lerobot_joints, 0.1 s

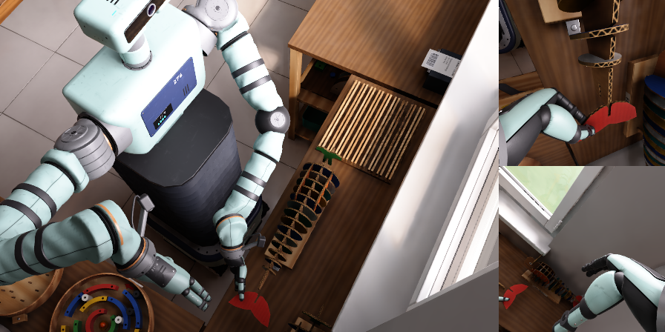R joints 119 100 -76 111 -113 102 -172, 430 -333 1279, 0 0 -100, 100 0 0, 81, tips 13 -10 103, 18 89 104, 3 90 105. L joints 68 -5 -85 63 33 -45 -108, 460 -262 839, 64 -77 -8, 8 -4 100, 0, tips 13 -30 105, 14 -43 105, 6 -36 58. Torso joints 270. Base. Camera 649 -350 2091, -28 30 -91, 81 58 -7
{"right_j1.pos": 119.3, "right_j2.pos": 99.7, "right_j3.pos": -75.9, "right_j4.pos": 110.8, "right_j5.pos": -112.6, "right_j6.pos": 101.9, "right_j7.pos": -172.2, "right_grip.pos": 100, "right_thumb_x.pos": 12.6, "right_thumb_y.pos": -10.3, "right_thumb_z.pos": 103.3, "right_index_x.pos": 17.8, "right_index_y.pos": 89.0, "right_index_z.pos": 104.3, "right_middle_x.pos": 3.4, "right_middle_y.pos": 89.6, "right_middle_z.pos": 105.3, "left_j1.pos": 68.4, "left_j2.pos": -4.7, "left_j3.pos": -84.8, "left_j4.pos": 63.4, "left_j5.pos": 33.2, "left_j6.pos": -45.1, "left_j7.pos": -108.1, "left_grip.pos": 0, "left_thumb_x.pos": 13.2, "left_thumb_y.pos": -30.4, "left_thumb_z.pos": 104.7, "left_index_x.pos": 13.9, "left_index_y.pos": -43.2, "left_index_z.pos": 105.4, "left_middle_x.pos": 5.5, "left_middle_y.pos": -36.4, "left_middle_z.pos": 58.4, "t1.pos": 270.1, "forward.pos": 0.0, "left.pos": 0.0, "turn_left.pos": 0.0}

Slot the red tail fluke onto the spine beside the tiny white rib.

{"right_j1.pos": 119.3, "right_j2.pos": 99.6, "right_j3.pos": -75.9, "right_j4.pos": 110.8, "right_j5.pos": -112.6, "right_j6.pos": 101.9, "right_j7.pos": -172.2, "right_grip.pos": 100, "right_thumb_x.pos": 12.6, "right_thumb_y.pos": -10.3, "right_thumb_z.pos": 103.3, "right_index_x.pos": 17.8, "right_index_y.pos": 89.0, "right_index_z.pos": 104.3, "right_middle_x.pos": 3.4, "right_middle_y.pos": 89.6, "right_middle_z.pos": 105.3, "left_j1.pos": 68.4, "left_j2.pos": -4.6, "left_j3.pos": -84.8, "left_j4.pos": 63.5, "left_j5.pos": 33.2, "left_j6.pos": -45.1, "left_j7.pos": -108.1, "left_grip.pos": 0, "left_thumb_x.pos": 13.5, "left_thumb_y.pos": -35.4, "left_thumb_z.pos": 102.9, "left_index_x.pos": 13.9, "left_index_y.pos": -43.1, "left_index_z.pos": 104.4, "left_middle_x.pos": 5.5, "left_middle_y.pos": -36.4, "left_middle_z.pos": 58.8, "t1.pos": 270.1, "forward.pos": 0.2, "left.pos": -0.1, "turn_left.pos": 0.0}
